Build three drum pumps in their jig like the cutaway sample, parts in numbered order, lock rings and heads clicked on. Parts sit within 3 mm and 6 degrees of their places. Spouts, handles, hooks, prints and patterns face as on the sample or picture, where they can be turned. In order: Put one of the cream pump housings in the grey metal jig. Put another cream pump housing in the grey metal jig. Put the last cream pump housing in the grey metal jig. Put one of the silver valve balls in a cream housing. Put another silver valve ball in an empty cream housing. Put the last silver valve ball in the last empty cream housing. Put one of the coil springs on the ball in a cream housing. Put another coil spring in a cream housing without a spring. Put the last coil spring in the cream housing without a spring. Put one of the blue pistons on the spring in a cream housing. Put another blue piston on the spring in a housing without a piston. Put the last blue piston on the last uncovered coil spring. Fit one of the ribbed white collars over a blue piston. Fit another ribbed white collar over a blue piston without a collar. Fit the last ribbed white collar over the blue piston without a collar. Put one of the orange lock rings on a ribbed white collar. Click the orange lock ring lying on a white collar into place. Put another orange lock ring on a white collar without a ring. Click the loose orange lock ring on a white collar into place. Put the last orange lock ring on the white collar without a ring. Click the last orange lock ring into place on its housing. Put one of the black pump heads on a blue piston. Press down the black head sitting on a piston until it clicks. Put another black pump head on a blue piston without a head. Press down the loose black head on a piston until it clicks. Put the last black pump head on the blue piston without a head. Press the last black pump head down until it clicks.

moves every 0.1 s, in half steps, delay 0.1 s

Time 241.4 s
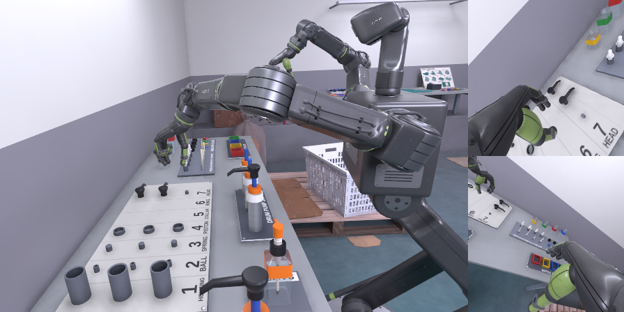C519 R543522541500600500402500519096t515488623i521606624m504606625r487607622l472604602e631506561 L446573455501600500595499470041t515481624i523426625m506425625r490460566l479461559e511520385

L447570539
L457578531499498502500
L474578517e495552547
L492570504502498501500e497538519
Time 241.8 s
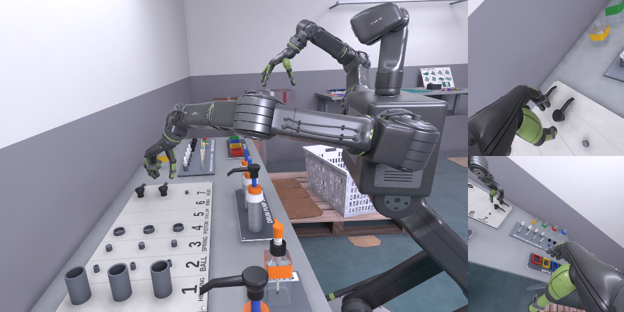C519 R543522541500600500402500519096t515488623i521606624m504606625r487607622l472604602e631506561 L435589463501600499596499471041t515481624i523426625m506425625r490460566l479461559e509533399

L499550497e498524506
L502532497e498516506
L501512498e499510504
hold
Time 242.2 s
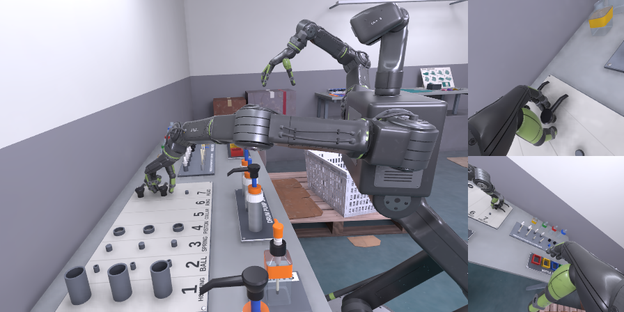C519 R543522541500600500402499519096t515488623i521606624m504606625r487607622l472604602e631506561 L435599464500600500596500472041t515481624i523426625m506425625r490460566l479461559e509537400

L501498498
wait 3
L502496497
hold
L502496497
hold
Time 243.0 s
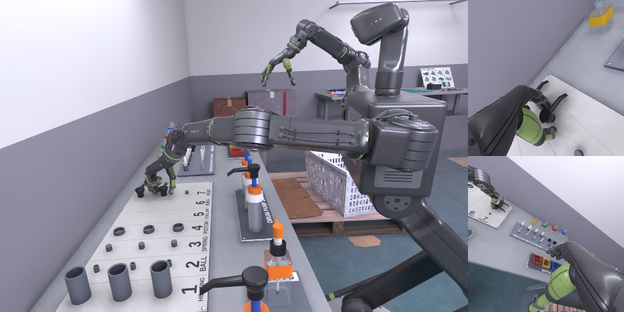C519 R543522541500600500402500519096t515488623i521606624m504606625r487607622l472604602e631506561 L435599464500600500596500472041t515481624i523426625m506425625r490460566l479461559e509537400

hold
Lt500494500i500505500m500505500
hold
L502498497t500494500i500505500m500505500
Lt500495500i500505500m500505500
Lt500496500i500505500m500505500
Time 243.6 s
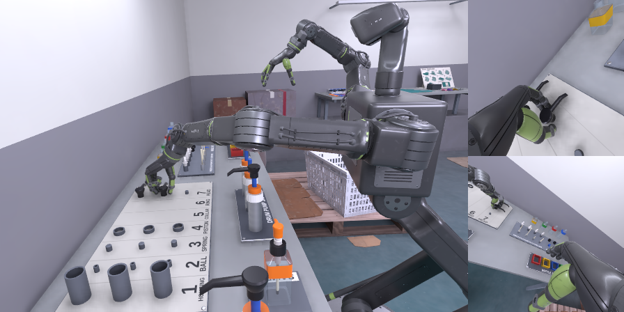C519 R543522541500600500402500519096t515488623i521606624m504606625r487607622l472604602e631506561 L435599463500600500596500472030t515475624i523431625m506431625r490460566l479461559e509537399

Lt500496500i500505500m500505500
Lt500495500i500505500m500506500
Li500505500m500505500
Lt500500499i500501500m500506500
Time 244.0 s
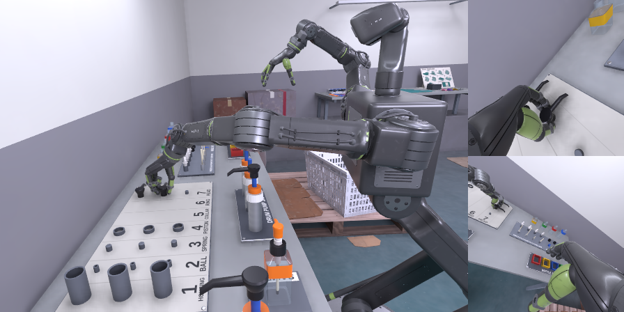C519 R543522541500600500402500519096t515488623i521606624m504606625r487607622l472604602e631506561 L435599463500600500596500472020t515471625i524436626m506437626r490460566l479461559e509537399

Lt500496499i500503499m500502499r500500499
Lt501488497i499506498m500504497r500500498l500499498
Lt501482495i499509497m500506496r500500497
L503496499t501486496i499507498m500506497r500500497l501500497
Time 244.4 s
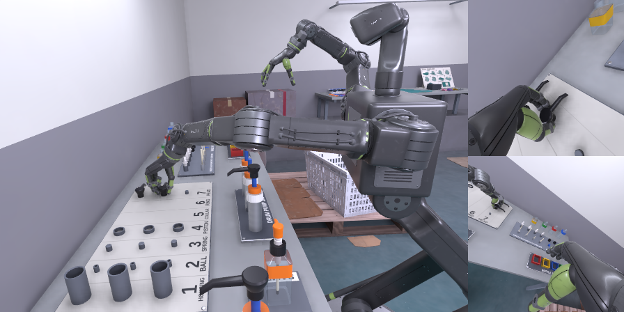C519 R543522541500600500402500519096t515488623i521606624m504606625r487607622l472604602e631506561 L435599463500600500596500472017t515469624i524438625m506438625r490460565l479461558e509537399

L501482498r500500497l501500498
L505466496i498507498m499507498r500500497l501500498
L525452488500502500500r500500497l500500498
L545448480t501487496r500500497l500500498
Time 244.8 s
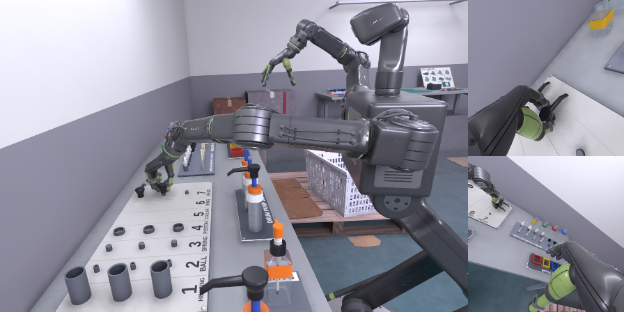C519 R543522541500600500402500519096t515488623i521606624m504606625r487607622l472604602e631506561 L436594463500600500596500472015t515468624i524438625m506438625r490460562l479460555e509532396

L563444470500504500500t502486496i499509498m500507497r500500497l500500498
L574444465500504500500t502484495i499509497m500508496r500499497l500499498e515436431
L579444464500504500500t502483495i499510497m500509496l500499498e521438432
L581446465501504498500e525446435
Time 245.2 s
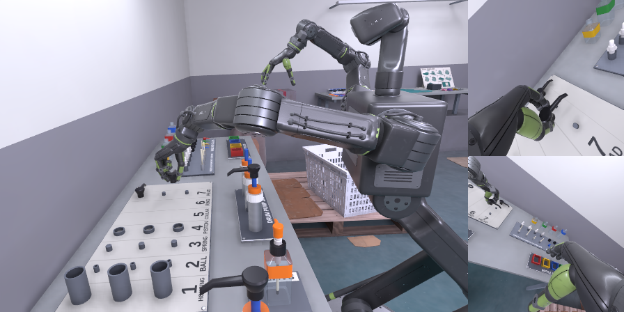C519 R543522541500600500402500519096t515488623i521606624m504606625r487607622l472604602e631506561 L450583457499600500595501469015t515468624i524439625m506439625r491460558l479460553e512519381

L583450466499504497500m500508497r499499499l500499499
L581450465498506499500l500499499
L584450465
L585452463501504498500r500499499e535466444
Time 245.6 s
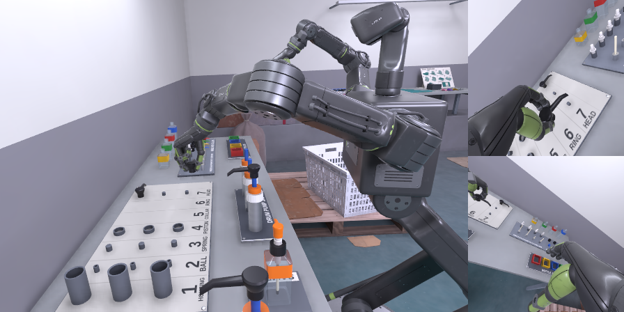C519 R543522541500600500402500519096t515488623i521606624m504606625r487607622l472604602e631506561 L467572450499600500594501466015t515468624i524439625m506439625r490459557l478459551e518510367

L585454463501506498500e538468446
L585456463499506497500e537472448
L585456463499504497500e539476449
L588458463499504497500e541480450
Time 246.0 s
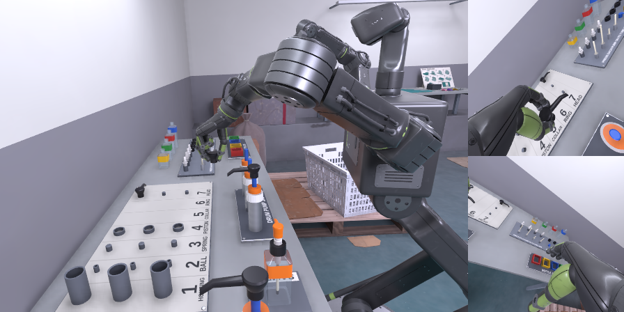C519 R543522541500600500402500519096t515488623i521606624m504606625r487607622l472604602e631506561 L486562442499600500593501463015t515468624i524439625m506439625r490458556l478458551e527504355

L588468463499506497500e540486452
L582474464e539490456
L561492474500504500500
L540506483
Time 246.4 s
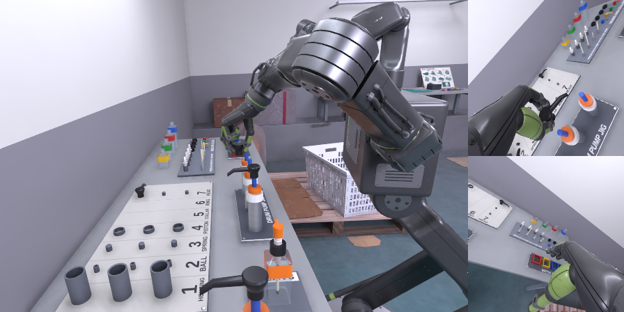C519 R543522541500600500402499519096t515488623i521606624m504606625r487607622l472604602e631506561 L504556434499600500592501460015t515468624i524439625m506439625r490458556l478458551e534502346

L518508491
L505502496499500497500
hold
hold
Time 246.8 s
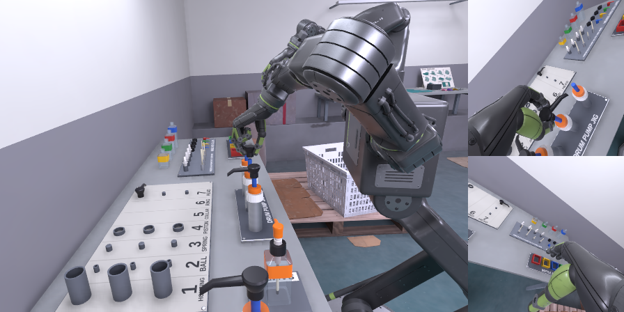C519 R543522541500600500402499519096t515488623i521606624m504606625r487607622l472604602e631506561 L508557432500600500591500459015t515468624i524439625m506439625r490458556l478458551e535502345

hold
hold
L498500499
hold
L498500499
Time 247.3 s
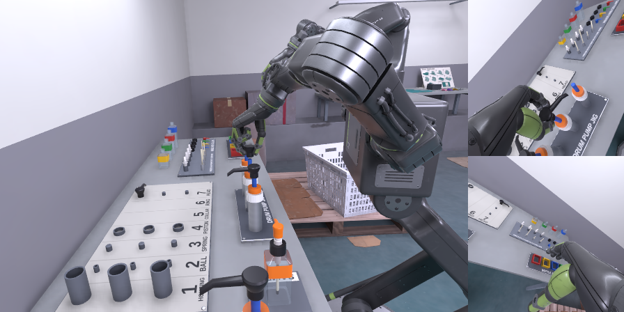C519 R543522541500600500402499519096t515488623i521606624m504606625r487607622l472604602e631506561 L507558432500600500591500459015t515468624i524439625m506439625r490458556l478458551e535502345

hold
hold
L501504498501500506500
L503508499502500508500
L503512499501500506500
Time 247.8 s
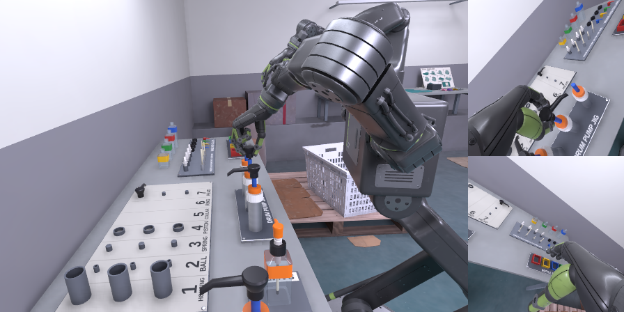C519 R543522541500600500402499519096t515488623i521606624m504606625r487607622l472604602e631506561 L507559433497600501591503459015t515468624i524439625m506439625r490458556l478458551e535503345

L501514498501500503500
L499518497
L499518497
L501514498
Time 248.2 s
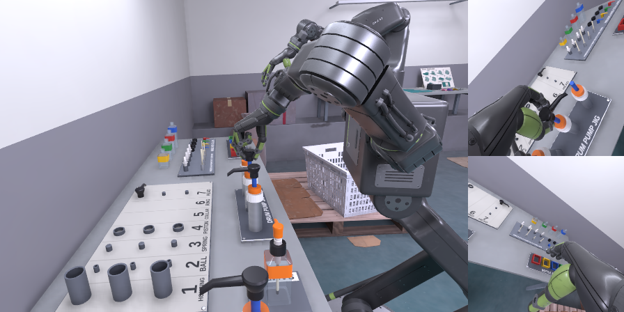C519 R543522541499600500402499519096t515488623i521606624m504606625r487607622l472604602e631506561 L507561433495600501591505459014t515467624i524439625m506439625r490458556l478458551e534504345

hold
L499510497
hold
L499508497t501488496i499507498m500506498r500499500
L499504497t500496499i500502499m500502499
L499500497t500501500i500499500m500499500r500501500
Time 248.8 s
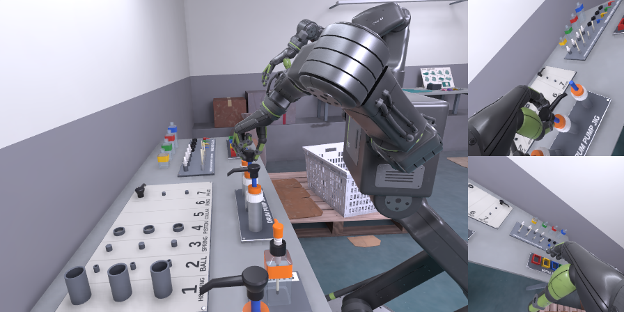C519 R543522541499600500402499519096t515488623i521606624m504606625r487607622l472604602e631506561 L507561433495600501591505459014t515468624i524439625m506439625r490457556l478458551e534504345

Lt500503500i500497500m500497500r500501500
Lt500505500i500495500m500495500
Lt500510500i500489500m500489500r500500503l500500503
L501496498t500508500i499491500m500492500r500501504l500501503
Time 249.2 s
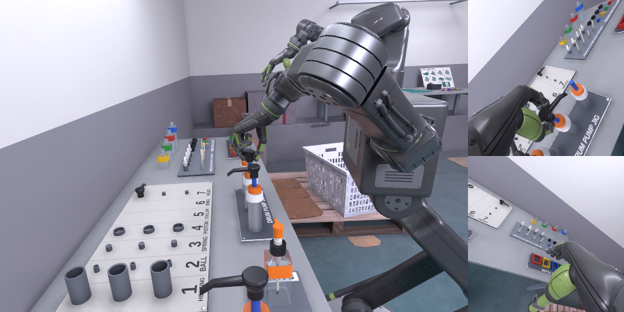C519 R543522541500600500402499519096t515488623i521606624m504606625r487607622l472604602e631506561 L507562433496600501591504459026t515473624i524433625m506433625r490459557l478459552e534504345

L498482499499500494500t500505500i499495500r500501507l501502506
L498466499497500491500e509484504
L500460500497500491500r500500504l500500503e509482504
L500462500497500491500l500500502e507486504
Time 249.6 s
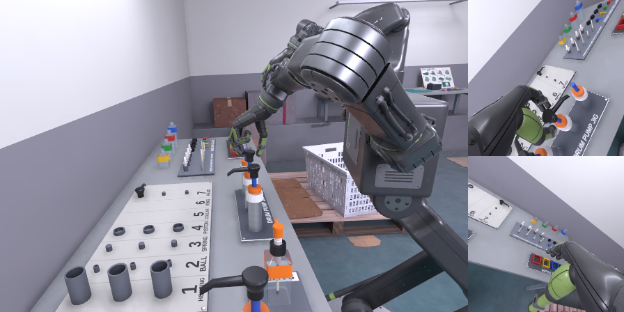C519 R543522541500600500402499519096t515488623i521606624m504606625r487607622l472604602e631506561 L507556433501600499591499459036t515479624i523428625m506428625r490460564l479460557e535501346

L498476499r500500502l500500502e503492502
L499492497499500497500
hold
hold
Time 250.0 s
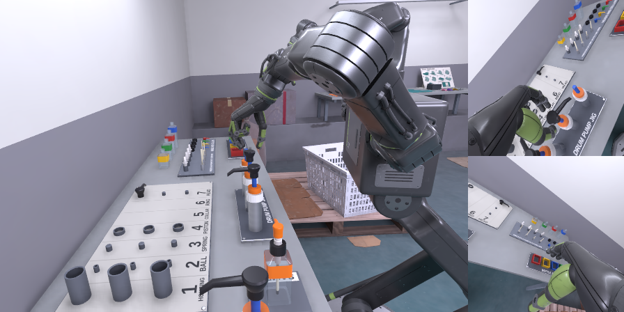C519 R543522541500600500402499519096t515488623i521606624m504606625r487607622l472604602e631506561 L507553433504600498591496459036t515479624i523428625m506428625r490460566l479460559e536500346

Lt500495500i500504500m500504500
hold
Li500504500m500504500
Lt500496500i500504500m500504500
Li500504500m500504500
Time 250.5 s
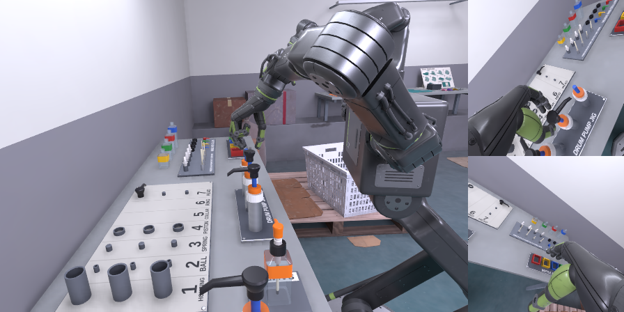C519 R543522541500600500402499519096t515488623i521606624m504606625r487607622l472604602e631506561 L507553433504600498591496459027t515474624i523432625m506432625r490460566l479460559e536500346

Lt500497500i500504500m500504500
Lt500497500i500505500m500504500
Lt500496500i500505500m500504500
Li500505500m500504500
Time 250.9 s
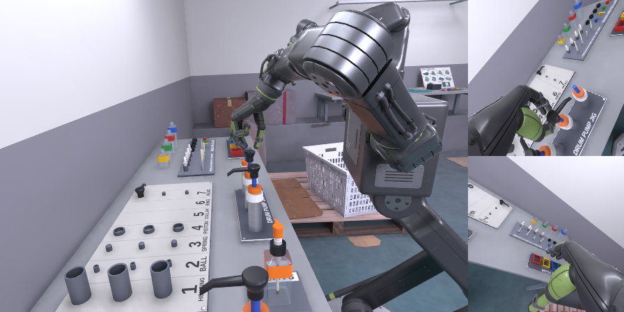C519 R543522541500600500402499519096t515488623i521606624m504606625r487607622l472604602e631506561 L507553432504600498591496459018t515470624i523438625m506437625r490460566l479460559e536500346

Lt500496500i500505500m500504500
Lt500496500i500504500m500504500
Lt500496500m500504500
Lt500496500
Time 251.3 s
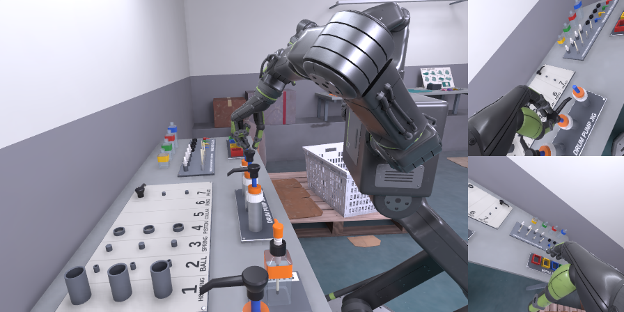C519 R543522541500600500402499519096t515488623i521606624m504606625r487607622l472604602e631506561 L507553432504600498591496459008t515466624i523443625m506442625r490460566l479460559e536500346

Lt500493498i499505499m500503499
Lt500498500i500501500m500500501
L499502497t500492498i499504499m500504499r500500499l500500499
L499504497503500499500t500503501i501498500m500499500r500500501l500501500
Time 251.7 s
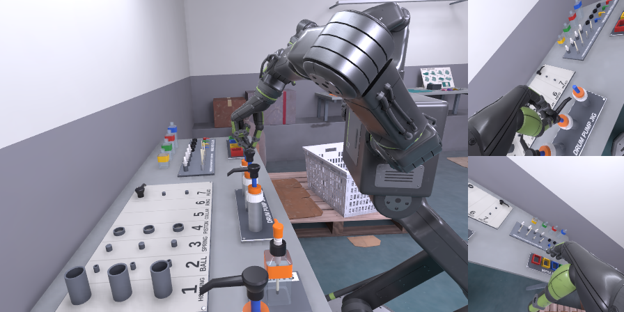C519 R543522541500600500402499519096t515488623i521606624m504606625r487607622l472604602e631506561 L507553432504600498591496459000t515461623i523446625m506445625r490460566l479460559e536500346

L499506497t500502501m500499500
L501508498r500500501
L501512498
L501518496499500497500i500499501
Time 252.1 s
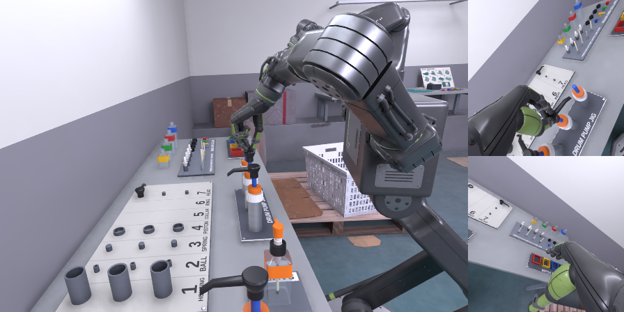C519 R543522541500600500402499519096t515488623i521606624m504606625r487607622l472604602e631506561 L507555432504600499591496459002t515462624i524446625m506445625r490460566l478461559e535501345

L502526494i500498501
L502532494
L500538493m500497502
L500542493496500495500i501496502
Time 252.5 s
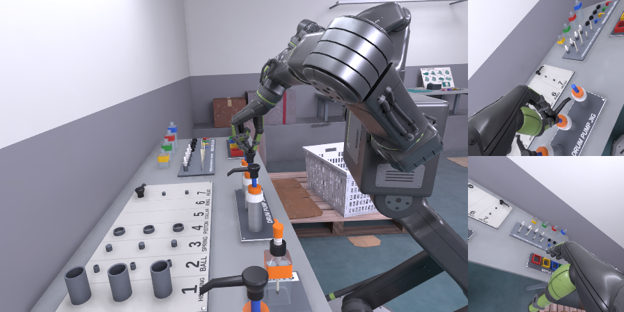C519 R544522541499600500402499519096t515488623i521606624m504606625r487607622l472604602e631506561 L507556433504600500591497459002t515463625i523447624m506446624r490460566l478461559e535503345

L501540491i501495502m500496503
L501536491m500495503
L500526493496500495500t500498499i501493502
L501510496498500496500i501493503m501494504
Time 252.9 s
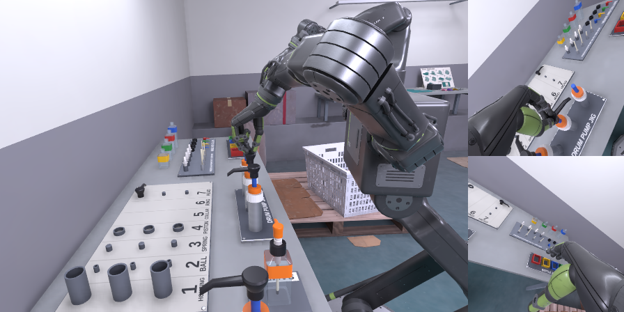C519 R544522541499600500402499519096t515488623i521606624m504606625r487607622l472604602e631506561 L507556433504600500591497459002t515463625i523447624m506447624r490460566l478461559e534503345

L501496496t500498499i502492503m501493504
L501484498498500499500e508486503
L500484500t500500501
Lt500501501i499503499m500501499
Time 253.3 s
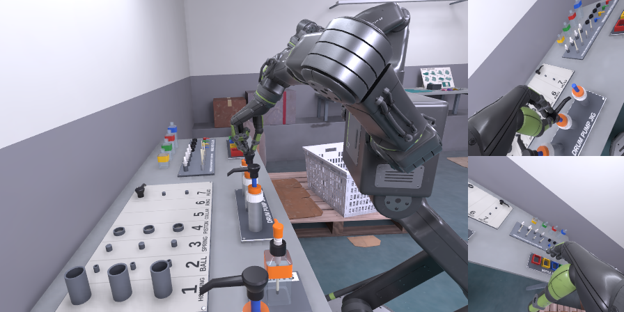C519 R543522540500600500402499519096t515488623i521606624m504606625r487607622l472604602e631506561 L507554432505600499591495459007t515461624i525440627m507440628r490460566l478461559e536501346

Lm500504498
L501498498i499504499
L503498499502500501500i500502499
L515500513
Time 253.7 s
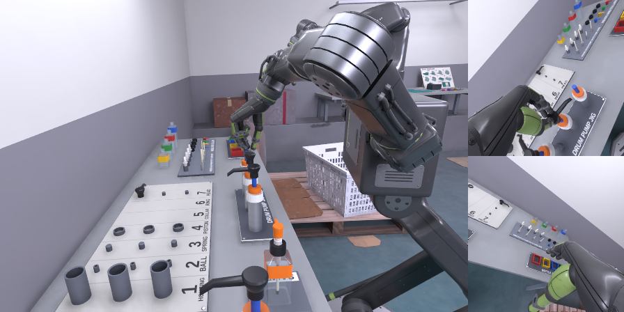C519 R543522541500600500402499519096t515488623i521606624m504606625r487607622l472604602e631506561 L508554433505600499591495459004t515462625i524443626m507444626r490460566l478461559e536501346

L531502526501500503500
L538506533501500506500
L535508533501500506500
L528518526
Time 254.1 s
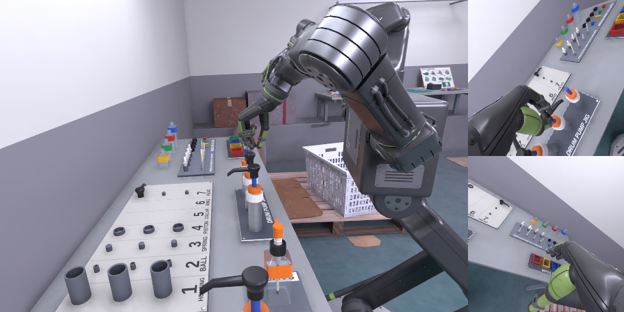C519 R543522541500600500402499519096t515488623i521606624m504606625r487607622l472604602e631506561 L514555438502600500591498459004t515462625i524444625m507444626r490460566l478461559e534497352

L514528514501500503500
L491522511
L471508512e489502512
L457500510e491504511
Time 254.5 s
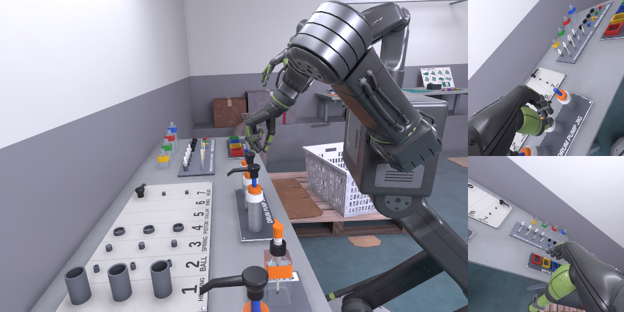C519 R543522541499600500402499519096t515488623i521606624m504606625r487607622l472604602e631506561 L515559443500600500591500459004t515462625i524444625m507444626r490460566l478461559e532496357

L455498506e489508505
L453498495
L452500485
L457500474
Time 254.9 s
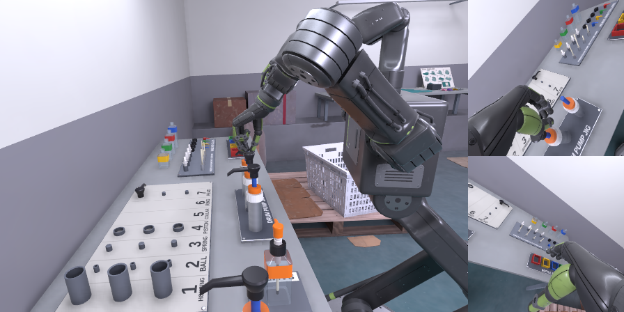C519 R543522541500600500402499519096t515488623i521606624m504606625r487607622l472604602e631506561 L505559443500600500591499459004t515462625i524444625m507444626r490460566l478461559e530499356

L466498468
L480498469
L488498478
L494498484
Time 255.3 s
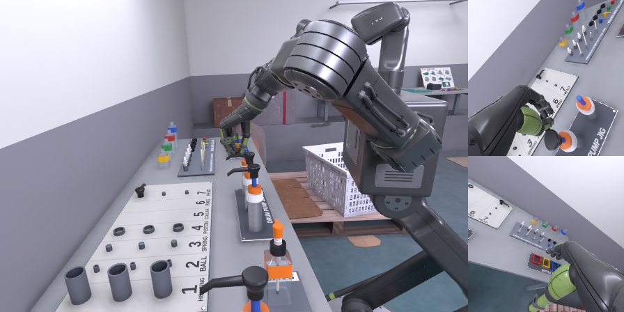C519 R543522541500600500402499519096t515488623i521606624m504606625r487607622l472604602e631506561 L498559438500600500591500459004t515462625i524444625m507444626r490460566l478461559e530503350

L497498491
L499496497
L501490503
L501476503
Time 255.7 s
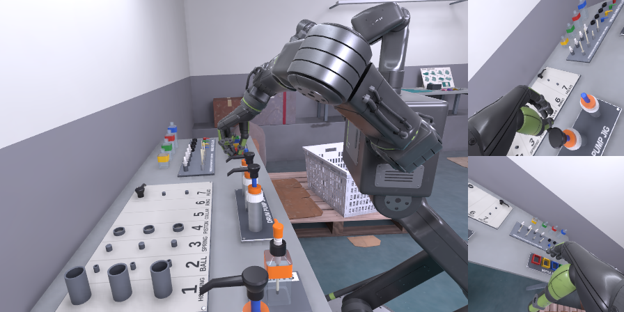C519 R543522541500600500402499519096t515488623i521606624m504606625r487607622l472604602e631506561 L497559436500600500591500459004t515462625i524444625m507444626r490460566l478461559e531503350

L500470500e511486502
L501478498
hold
hold
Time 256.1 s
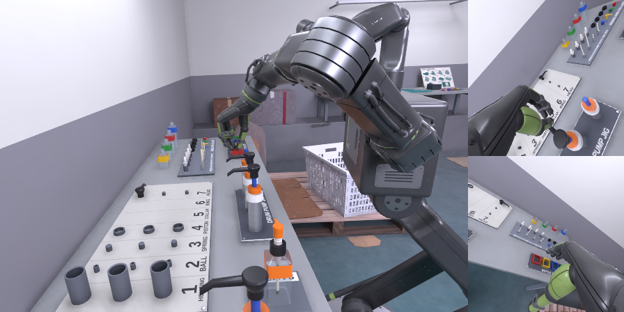C519 R543522541499600500402499519096t515488623i521606624m504606625r487607622l472604602e631506561 L497554437500600500591500459004t515462625i524444625m507444626r490460566l478461559e532501350

hold
L481496489500498500500t500511500i500489500m500489500
L458494479500494500500t500518500i500482500m500482500
L436506467500488500500
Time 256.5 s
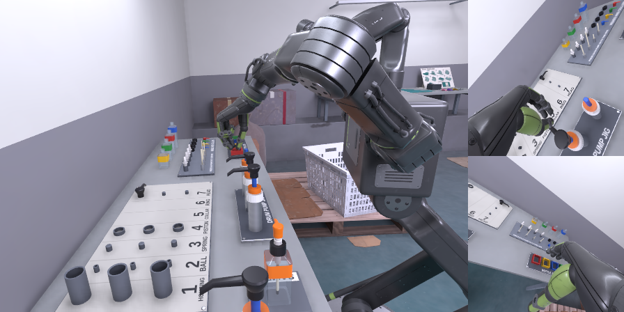C519 R543522541500600500402499519096t515488623i521606624m504606625r487607622l472604602e631506561 L495554436500600500592500460013t515467625i524439625m507439626r490460566l478461559e532502349

L415520458500486500500
L408530455500486500500e487524494
L408532455502484501500i500499500e486522500
L409532456501484503500e482524502
